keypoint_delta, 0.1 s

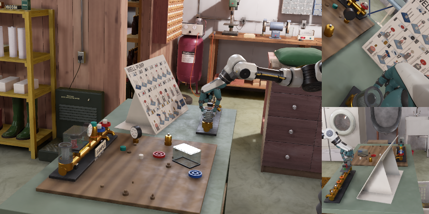R 226 490 1683, 0 100 -1, -99 0 12, 20, tips 15 23 124, 16 72 126, 6 44 66, -10 41 58, -21 40 53. Base. Camera 1482, 1 28 96, 100 -4 0

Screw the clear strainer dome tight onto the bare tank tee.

R500499499480501492517501510t505536485i506459481m500500498r500500499l500501499 B500500500
